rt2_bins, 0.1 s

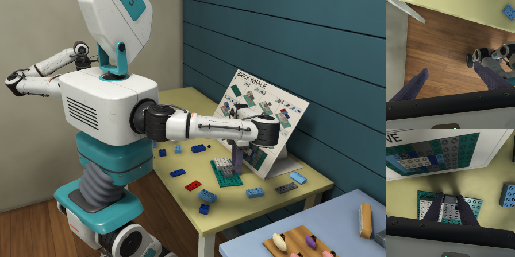R 445 -276 804, 0 -1 -100, -63 -78 0, 40. L 220 439 973, 0 0 -100, 0 -100 0, 128. Base. Camera -548 -873 1569, 68 58 -45, 65 -76 1

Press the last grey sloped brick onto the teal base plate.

0 128 128 136 128 128 125 175 128 128 128 128 128 128 0 128 128 128
